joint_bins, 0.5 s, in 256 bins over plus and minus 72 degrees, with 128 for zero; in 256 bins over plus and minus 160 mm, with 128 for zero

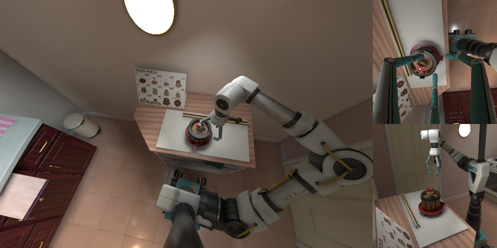R joints 143 33 -109 103 -50 91 94, 403 -49 311, 1 1 -100, -86 51 0, 67, tips 0 -40 200, 34 20 199, -34 20 200. Torso joints 302. Base. Camera 102 11 946, 43 13 -90, 28 -96 0

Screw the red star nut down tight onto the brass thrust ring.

129 130 128 130 128 129 128 97 128 128 128 128 128 128 128 128 128 128 128 128 128
